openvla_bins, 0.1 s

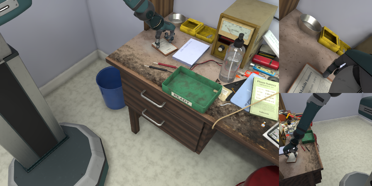R 121 -235 1055, 4 64 77, 87 -39 28, 37, tips 15 8 125, 16 74 125, 6 45 63. Camera 685, -5 -65 -76

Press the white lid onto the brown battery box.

128 129 129 128 128 128 52 128 130 128 128 126 128 128 128 128
